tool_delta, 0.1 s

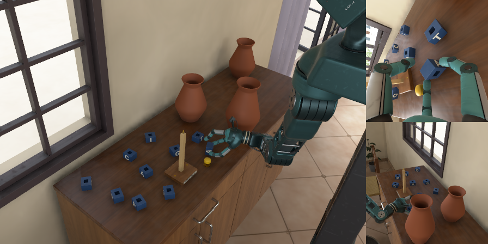R 179 1044 1177, -79 58 20, 56 82 -14, 60, tips 0 -38 152, 34 19 153, -34 19 152. Base. Camera 1094, 3 61 79, 100 -5 0

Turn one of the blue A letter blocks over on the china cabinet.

R500500499500500500501t500499500i500500500m501500500
